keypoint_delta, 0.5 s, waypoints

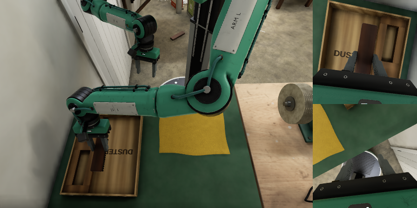R -93 626 547, -9 97 -23, -94 0 34, 65. L -260 639 205, 0 91 -41, -100 1 3, 39. Base. Camera 732, -6 86 51, 100 7 0

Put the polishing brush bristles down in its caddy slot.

R500500501 L412514474508498498488499498 B500500500
